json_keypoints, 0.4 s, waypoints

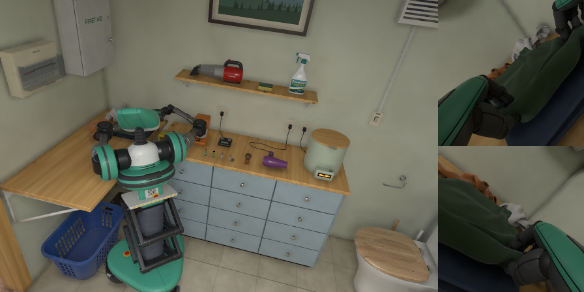R 689 -272 923, 29 28 -91, 67 63 40, 4, tips 16 41 123, 19 59 125, 4 61 125, -13 55 123, -28 55 109. L 558 -138 922, 35 15 -92, -85 -36 -38, 3, tips 17 -43 122, 20 -62 126, 3 -59 125, -13 -55 122, -28 -55 109. Base. Camera -1297 446 2011, 70 -49 -52, -52 -85 10
{"right": {"points": [654.2, -305.0, 1032.8, 681.3, -279.1, 918.2, 697.5, -264.0, 928.0], "thumb": [16.1, 40.8, 122.8], "index": [19.2, 59.5, 125.2], "middle": [4.3, 60.6, 125.5], "ring": [-12.5, 55.5, 122.5], "little": [-28.0, 55.1, 109.2]}, "left": {"points": [515.7, -155.6, 1032.5, 548.2, -141.9, 917.3, 567.6, -133.8, 926.0], "thumb": [17.2, -43.0, 122.0], "index": [20.4, -62.5, 126.2], "middle": [3.4, -59.2, 125.1], "ring": [-12.9, -55.0, 122.4], "little": [-27.6, -54.7, 109.4]}, "base": [0.0, 0.0, 0.000]}

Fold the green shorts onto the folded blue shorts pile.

{"right": {"points": [652.5, -307.6, 1026.2, 681.5, -279.7, 912.8, 694.8, -267.2, 921.0], "thumb": [20.0, 70.1, 107.6], "index": [19.5, 40.4, 117.9], "middle": [4.6, 50.1, 121.0], "ring": [-13.0, 53.8, 121.1], "little": [-27.9, 55.0, 109.2]}, "left": {"points": [515.0, -157.4, 1025.9, 547.4, -143.3, 910.8, 564.5, -136.2, 918.3], "thumb": [19.3, -70.7, 106.9], "index": [19.8, -39.0, 116.7], "middle": [4.2, -49.3, 120.6], "ring": [-12.4, -53.3, 121.9]}}
